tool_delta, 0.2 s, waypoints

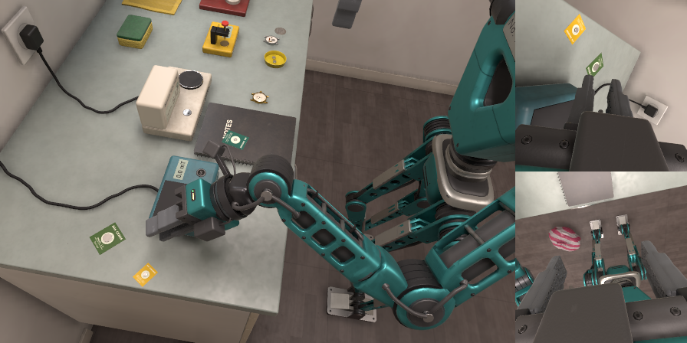R 160 290 512, 0 100 0, 15 0 99, 94. L -108 544 234, -80 58 -13, -57 -81 -10, 20. Camera 626, 8 83 55, 100 -9 0

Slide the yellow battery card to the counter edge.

R500500500 L530505530502508495500
